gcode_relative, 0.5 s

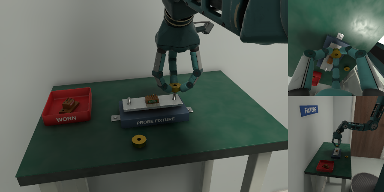R 390 255 76, 0 0 -100, -91 -41 0, 22, tips 0 -19 151, 17 10 151, -17 10 152. Base. Camera -102 129 326, 81 34 -48, 37 -93 -4

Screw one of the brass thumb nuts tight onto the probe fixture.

G91 G1 X-0.7 Y0.5 Z-8.7 A-0.3 B-0.4 C0.5 S7.4
M100 (thumb) 0.0 1.2 -0.8
